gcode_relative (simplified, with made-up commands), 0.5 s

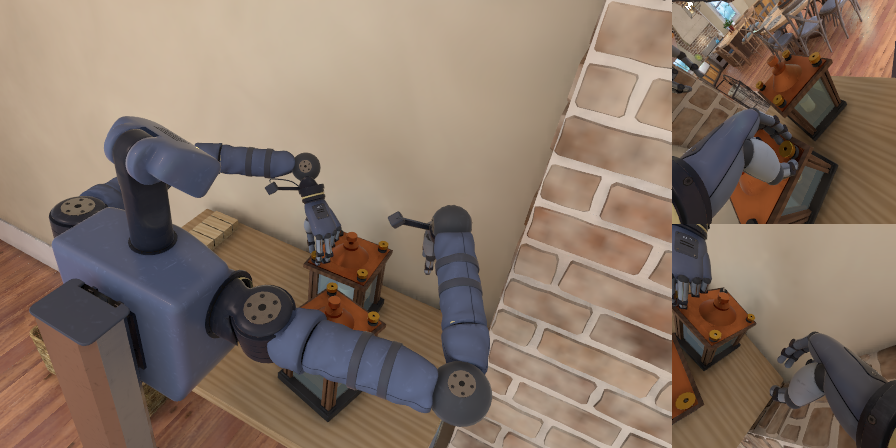R 477 -365 1203, 5 2 -100, 94 34 6, 37, tips 15 21 125, 23 72 125, 6 73 125, -10 40 66, -21 39 59. L 486 -76 1072, -3 -4 -100, 52 85 -5, 33, tips 16 -23 124, 24 -71 126, 6 -71 126, -10 -41 60, -22 -40 55. Base. Camera -450 -607 1994, 71 36 -61, 51 -86 7

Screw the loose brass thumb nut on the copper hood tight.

T2 G91 G1 X-0.9 Y0.0 Z-0.4 A-0.4 B0.1 C41.7 S34.0
T2 M100 (ring) 0.2 -0.1 2.6
T2 M100 (little) 0.9 1.5 5.8
